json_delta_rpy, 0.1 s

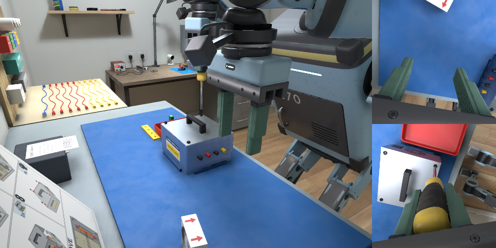R 428 -102 247, 2 -2 -100, -87 -49 -1, 29. L 561 224 202, 0 -1 -100, 1 -100 1, 55. Base. Camera 779 472 365, -42 -81 -40, -88 47 -1

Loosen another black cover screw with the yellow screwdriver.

{"right": {"position": {"x": 0.2, "y": 0.1, "z": -2.4}, "grip": 0.00}}
